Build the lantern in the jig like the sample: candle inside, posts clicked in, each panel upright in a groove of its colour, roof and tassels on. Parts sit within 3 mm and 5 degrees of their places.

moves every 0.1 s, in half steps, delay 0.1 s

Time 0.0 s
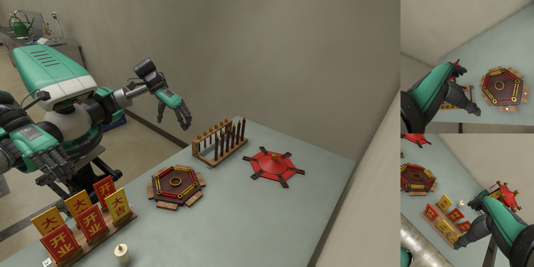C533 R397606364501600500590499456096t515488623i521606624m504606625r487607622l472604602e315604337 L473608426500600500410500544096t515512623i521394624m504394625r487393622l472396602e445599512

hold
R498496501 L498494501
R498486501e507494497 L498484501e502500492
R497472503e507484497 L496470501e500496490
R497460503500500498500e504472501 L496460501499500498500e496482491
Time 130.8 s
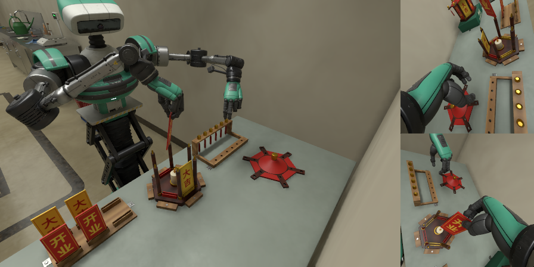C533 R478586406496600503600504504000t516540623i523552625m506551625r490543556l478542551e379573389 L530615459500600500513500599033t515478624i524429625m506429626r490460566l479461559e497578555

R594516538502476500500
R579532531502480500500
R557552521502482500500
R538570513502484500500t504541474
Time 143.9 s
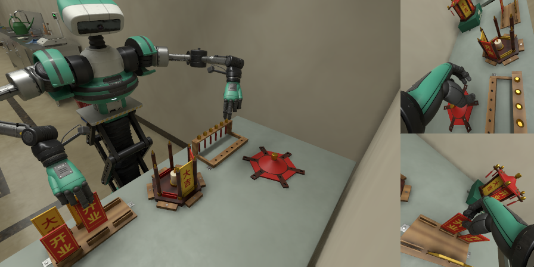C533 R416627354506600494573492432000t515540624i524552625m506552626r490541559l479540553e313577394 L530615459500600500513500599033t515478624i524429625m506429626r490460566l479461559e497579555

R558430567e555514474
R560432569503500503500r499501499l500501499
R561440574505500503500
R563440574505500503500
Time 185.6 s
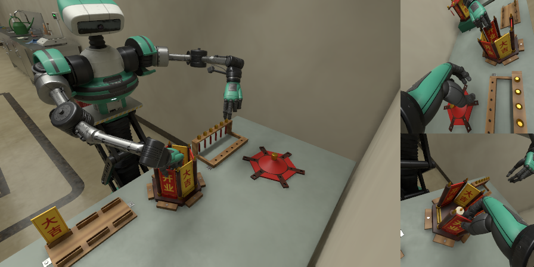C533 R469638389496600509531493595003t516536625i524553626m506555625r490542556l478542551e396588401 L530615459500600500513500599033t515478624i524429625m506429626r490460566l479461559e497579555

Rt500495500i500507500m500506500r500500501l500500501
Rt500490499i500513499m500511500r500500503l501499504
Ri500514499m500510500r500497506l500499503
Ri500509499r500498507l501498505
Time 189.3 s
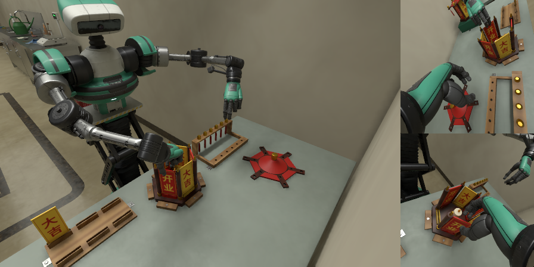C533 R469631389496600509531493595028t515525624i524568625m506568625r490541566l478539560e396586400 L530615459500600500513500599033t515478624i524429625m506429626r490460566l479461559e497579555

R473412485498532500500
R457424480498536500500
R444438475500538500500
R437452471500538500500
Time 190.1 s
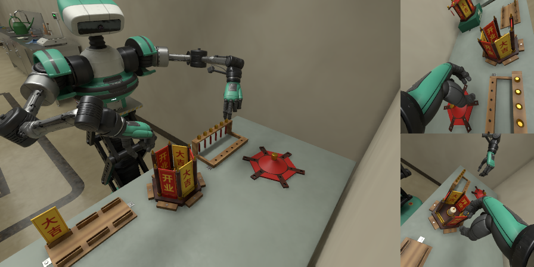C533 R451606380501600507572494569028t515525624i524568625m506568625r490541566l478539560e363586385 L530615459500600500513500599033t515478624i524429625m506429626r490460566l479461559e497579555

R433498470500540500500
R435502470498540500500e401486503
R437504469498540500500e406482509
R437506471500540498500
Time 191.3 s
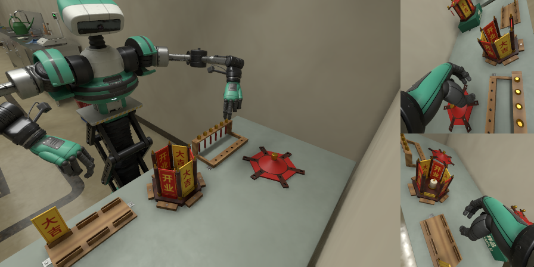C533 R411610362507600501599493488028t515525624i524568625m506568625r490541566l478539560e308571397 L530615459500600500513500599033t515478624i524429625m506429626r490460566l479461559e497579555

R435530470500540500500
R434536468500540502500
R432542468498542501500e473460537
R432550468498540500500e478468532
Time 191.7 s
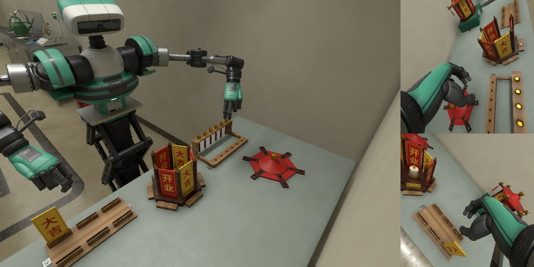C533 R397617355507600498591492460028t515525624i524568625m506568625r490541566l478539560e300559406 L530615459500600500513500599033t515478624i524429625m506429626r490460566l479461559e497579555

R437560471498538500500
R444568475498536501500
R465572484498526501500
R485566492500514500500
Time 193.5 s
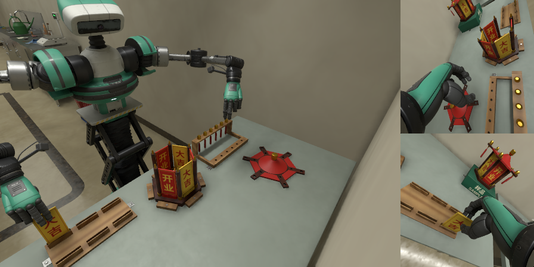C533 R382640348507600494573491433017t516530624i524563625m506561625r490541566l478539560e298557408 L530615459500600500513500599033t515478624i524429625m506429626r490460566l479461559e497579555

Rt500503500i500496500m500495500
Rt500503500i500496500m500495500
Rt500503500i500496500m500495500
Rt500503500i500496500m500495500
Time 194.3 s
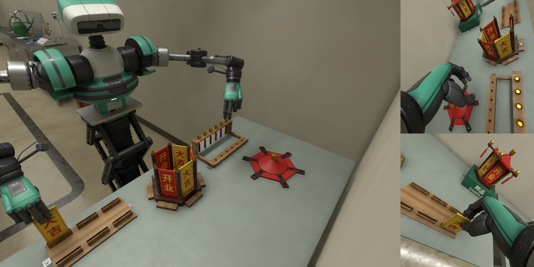C533 R382640348507600494573491433002t515536624i524553625m506552626r490541566l478539560e298557408 L530615459500600500513500599033t515478624i524429625m506429626r490460566l479461559e497579555

Rt504534483i496486492m498483489r500500497l501500497
Rt507544472i495480488m498478485
R500496500t507542473r500500497l501500497
R500482500i496479489m497477485r500500497l501500497
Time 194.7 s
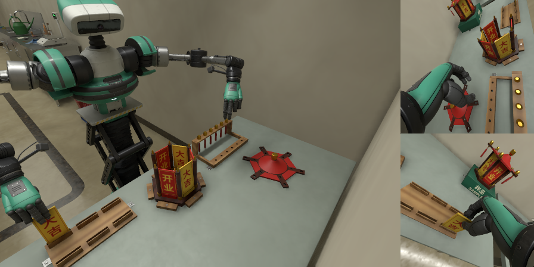C533 R382640348507600494573491433000t515539623i522551624m506551625r490541564l479539557e298557408 L530615459500600500513500599033t515478624i524429625m506429626r490460566l479461559e497579555

R500466502t507541474
R503460503r500500497l500500498
R509458506500498500500
R525456516500494502500r500500497l500501498
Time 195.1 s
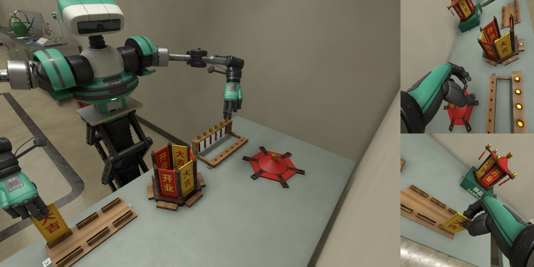C533 R382635349507600494573491433000t515539623i523551624m507551625r490540561l479539554e297554409 L530615459500600500513500599033t515478624i524429625m506429626r490460566l479461559e497579555

R543448528501488502500
R561440539501482502500
R570434545501478502500t506541474i495480489r499501498l500501499
R576434551503474503500
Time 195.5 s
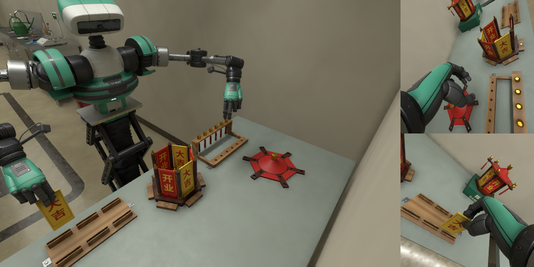C533 R390625354505600495578492438000t516539623i523551625m507551625r490540558l479540552e298554409 L530615459500600500513500599033t515478624i524429625m506429626r490460566l479461559e497579555

R578434551503472503500
R580436552503472503500i495479488r500501499l500501499
R580438552503470503500
R580442554503468503500
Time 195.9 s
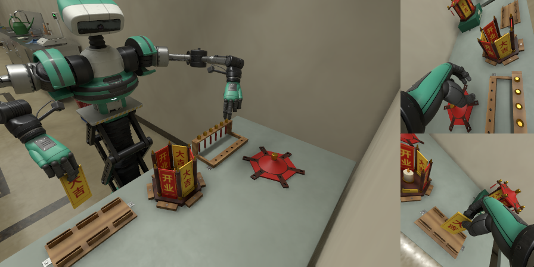C533 R406611364504600497589496454000t515539623i523552625m507551625r490541557l478541551e303564401 L530615459500600500513500599033t515478624i524429625m506429626r490460566l479461559e497579555

R582444554503468505500
R584446555503468505500e611570448
R585448557503468505500
R587452557501468504500
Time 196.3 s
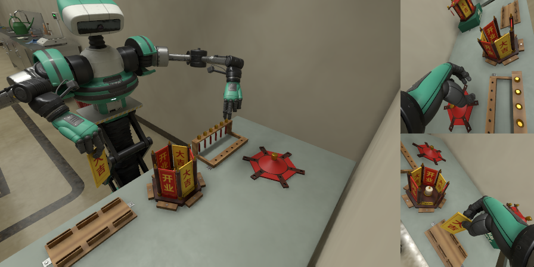C533 R423600375501600500597499475000t516539623i523551624m507551625r490542556l478542551e322580390 L530615459500600500513500599033t515478624i524429625m506429626r490460566l479461559e497579555

R587456559501468504500
R589460560501468502500
R590468562503470503500
R590480562503472505500i495480489m497477484r500501499
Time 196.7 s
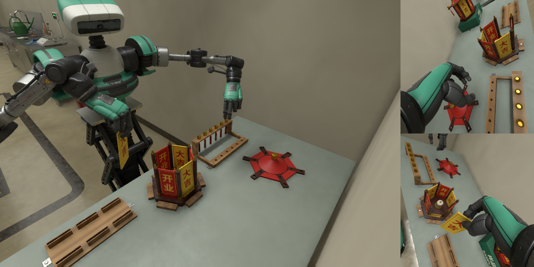C533 R442590387498600501600502498000t516539623i523551624m507551625r490542556l478542551e348584384 L530615459500600500513500599033t515478624i524429625m506429626r490460566l479461559e497579555

R589494560501474502500
R576514551500478502500
R558532540502482500500
R541550528502486500500
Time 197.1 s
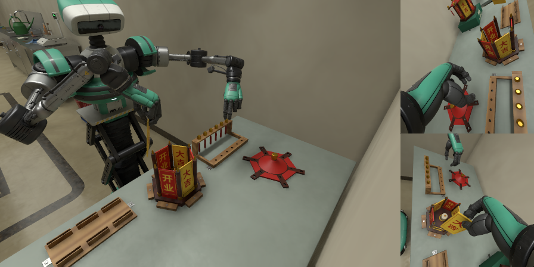C533 R460589398494600502598505516000t515539623i523552624m506551625r490543556l478542551e369583386 L530615459500600500513500599033t515478624i524429625m506429626r490460566l479461559e497579555

R527566517502488500500
R513584507500492500500
R505600503500494500500e478540505
R500606502e472538504
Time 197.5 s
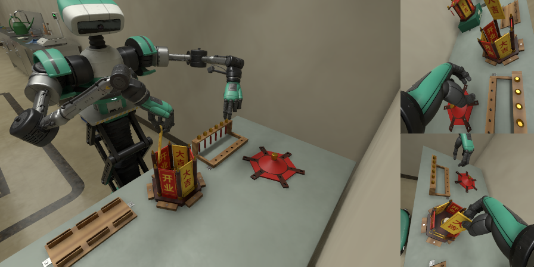C533 R466603402493600503597506525000t515539623i523552624m506551625r490543556l478542551e373589389 L530615459500600500513500599033t515478624i524429625m506429626r490460566l479461559e497579555

R498602500
R500584500500500498500
R500560500
R500536500
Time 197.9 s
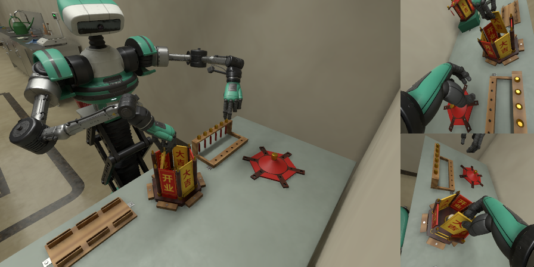C533 R466623403493600503596506527000t515539623i523552624m506551625r490543556l478542551e368597390 L530615459500600500513500599033t515478624i524429625m506429626r490460566l479461559e497579555

R500518500t505541474
R500512500
R498508500
R498506500
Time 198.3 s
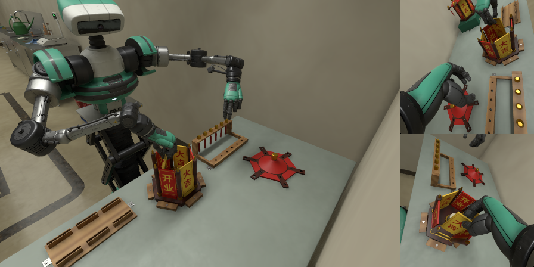C533 R467629403493600503596506527000t515539623i523552624m506551625r490543556l478542551e367599391 L530615459500600500513500599033t515478624i524429625m506429626r490460566l479461559e497579555

hold
hold
hold
R484502496504496499500
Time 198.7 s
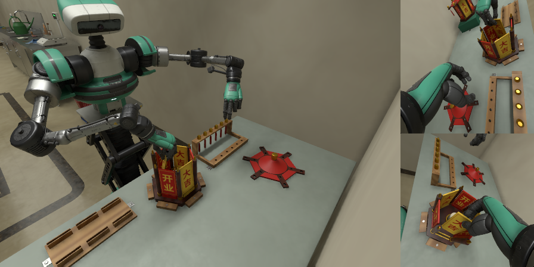C533 R466630402493600503596506527000t515539623i523552624m506551625r490543556l478542551e367600391 L530615459500600500513500599033t515478624i524429625m506429626r490460566l479461559e497579555

R471506493506490499500
R471510491504490499500
R483512494502494499500
hold
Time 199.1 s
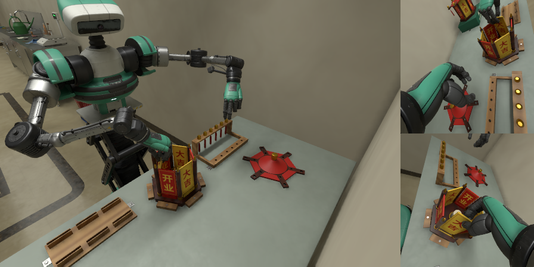C533 R462632401494600505595504532000t515539623i523552624m506551625r490543556l478542551e363601391 L530615459500600500513500599033t515478624i524429625m506429626r490460566l479461559e497579555

hold
hold
hold
R498502500
R496506499
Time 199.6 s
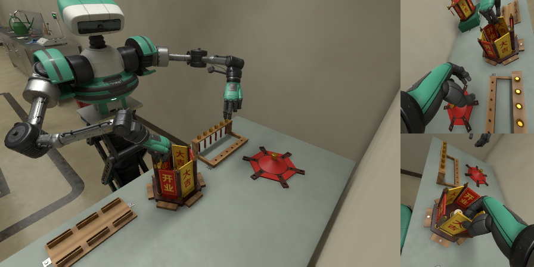C533 R461632401494600505594504533000t515539623i523552624m506551625r490543556l478542551e362601391 L530615459500600500513500599033t515478624i524429625m506429626r490460566l479461559e497579555

R496508499t504540475i496481490
R500506500
R500504500
R500504500
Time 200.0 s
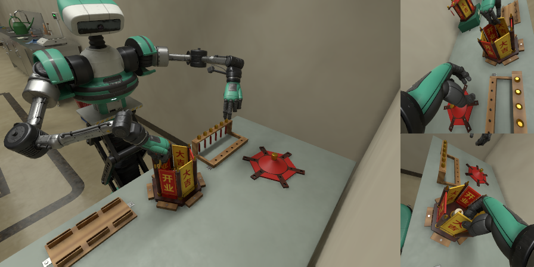C533 R461634401494600505594504533000t515539623i523552625m506551625r490543556l478542551e361602391 L530615459500600500513500599033t515478624i524429625m506429626r490460566l479461559e497579555

R500504498
R501504496
R497502497500500498500
R492502500501500494500
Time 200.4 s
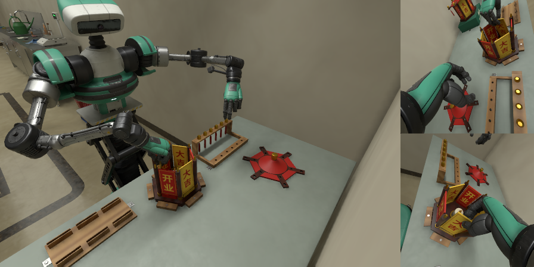C533 R461635401494600505594504533000t515539623i522552625m506551625r490543556l478542551e362602391 L530615459500600500513500599033t515478624i524429625m506429626r490460566l479461559e497579555

R485504501500500490500
R481504502497500487500
R479504503497500485500
R483502504499500485500
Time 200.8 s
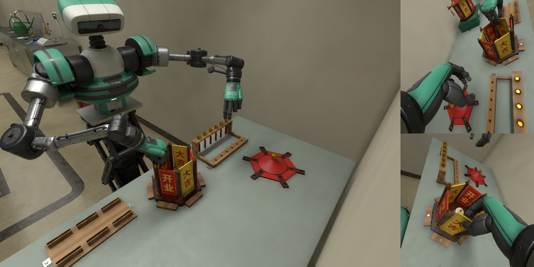C533 R459636401500600505594499533000t515539623i522552625m506551625r490543556l478542551e356603391 L530615459500600500513500599033t515478624i524429625m506429626r490460566l479461559e497579555

R489502502500500492500
hold
Rm497476483
hold
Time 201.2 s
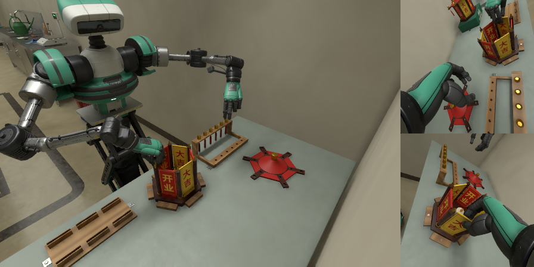C533 R457636401507600504594492533000t515539623i522552625m506551625r490543556l478542551e350604391 L530615459500600500513500599033t515478624i524429625m506429626r490460566l479461559e497579555

Rt503538478i497483491m498478485
R496502501499500498500t501531484i498487494m498481488r500501499
R492506500499500496500t500524489i499490496m498484491l500501499
R494508501t499516493i500494497m499488493
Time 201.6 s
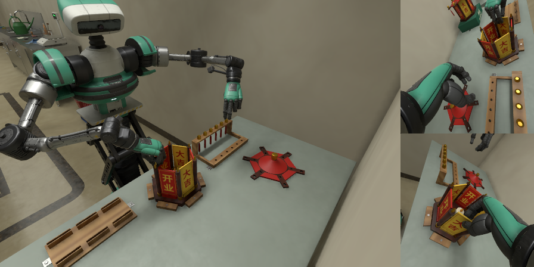C533 R457636401507600504594492533000t515539623i522552625m506551625r490543555l478542551e350604391 L530615459500600500513500599033t515478624i524429625m506429626r490460566l479461559e497579555

R498508501500500498500t497509497i499499499m499492495
R500506502t497506498i499500500m498493496
R500504500t498504499m498495497l500499501
R500502500t499503499m500497498r500499502
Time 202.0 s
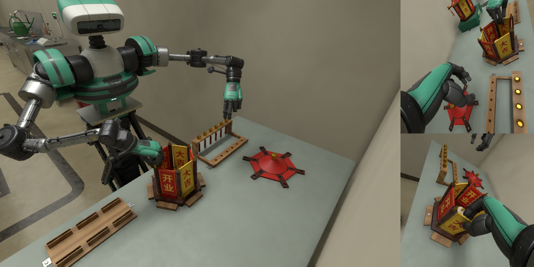C533 R456638402509600504594490533000t514537624i523553625m506551625r490543555l478543550e348605392 L530615459500600500513500599033t515478624i524429625m506429626r490460566l479461559e497579555

Rt500503499m500498499r500499503l501499503
Rt500502500i501500500r500499504l501499503
Rm500498500r500499504l501499503
Rt500501500m500499500r500499502
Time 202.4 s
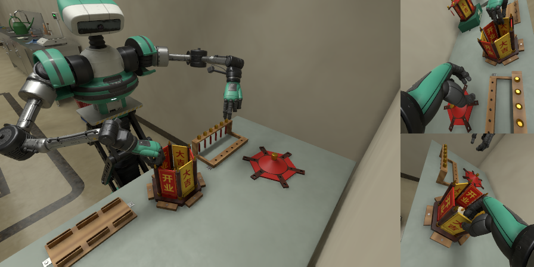C533 R456638402509600504594490533001t514536624i523553625m506551625r490542558l478541552e348605392 L530615459500600500513500599033t515478624i524429625m506429626r490460566l479461559e497579555

Ri499500500r500500499l500500499
Rt500500499m500500499
Rt500499500i499501500m500501500
Rt500498500i500502500m500502500r500501499l500501499
Rt500497500i500503500m500503500
Rt500494500i500508500m500508500r500500501l500500501
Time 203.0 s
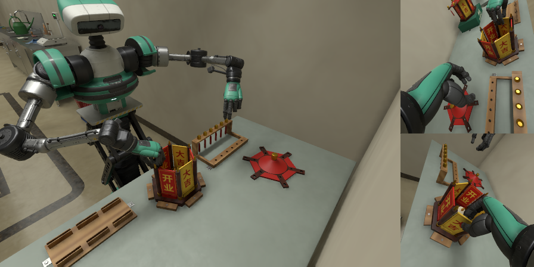C533 R456638402509600504594491533004t514534624i523554625m506553625r490542558l478541552e348605392 L530615459500600500513500599033t515478624i524429625m506429626r490460566l479461559e497579555

Rt501490500i500513500m500514500r500498504
Rt501492500m500513500r500499504l501497503
Rt501496500r499500504l500499503
Rr499501503
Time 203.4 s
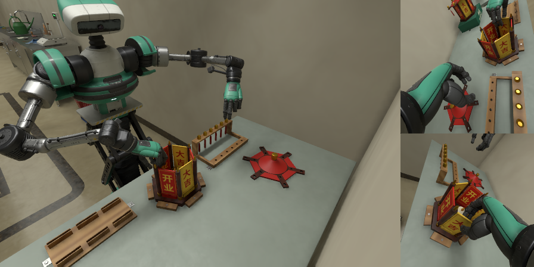C533 R456638402509600504594491533024t515526624i523566625m506565625r490541561l478540554e348605392 L530615459500600500513500599033t515478624i524429625m506429626r490460566l479461559e497579555

Rr500500502l500500502
Rr500500502
Rl501500502
Rr500499501
Rr500499501l500500502
hold
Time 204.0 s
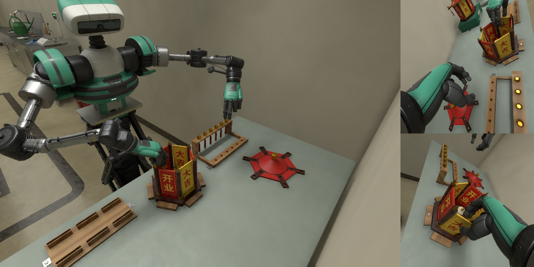C533 R456638402509600504594490533028t515525624i523568625m506568625r490541565l478540558e348605392 L530615459500600500513500599033t515478624i524429625m506429626r490460566l479461559e497579555

Rr500499501
R504500501l501500501
R507500504
R509500504
hold
R504498501
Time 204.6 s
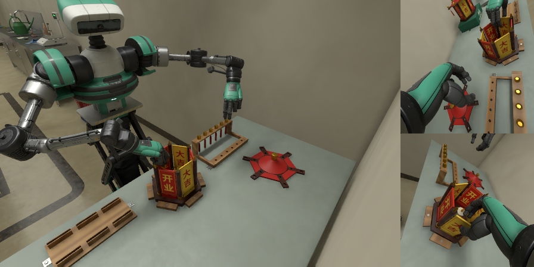C533 R457639402509600504594491533028t515525624i523568625m506568625r490540566l479539560e349605392 L530615459500600500513500599033t515478624i524429625m506429626r490460566l479461559e497579555

hold
hold
hold
R498500500
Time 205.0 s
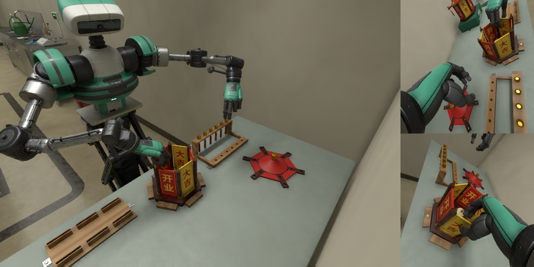C533 R458638402509600504594491533028t515525624i523568625m506568625r490540566l479540560e350605392 L530615459500600500513500599033t515478624i524429625m506429626r490460566l479461559e497579555

hold
R498500500
hold
hold
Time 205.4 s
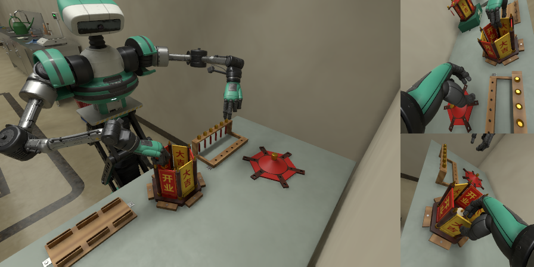C533 R457638402509600504594490533028t515525624i523568625m506568625r490540566l479540560e350605392 L530615459500600500513500599033t515478624i524429625m506429626r490460566l479461559e497579555

hold
R490496498 L517510498500490500500t500503500i500497500m501496500
R485492494 L536522496500480500500t500506500i500494500m501493500
R487488495 L548532495500472500500
